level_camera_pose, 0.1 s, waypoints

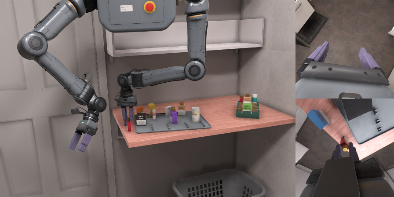R -125 464 1370, 0 100 0, 96 0 -28, 27. L -322 483 1062, -37 74 -56, -62 26 74, 94. Base. Camera 536, -1 25 97, 100 4 0
R469616593500600500596500472027 L419621516463574444438526574094 B500500500

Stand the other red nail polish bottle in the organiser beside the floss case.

R469616593500600500596500472010 L419621515463574444438525574094
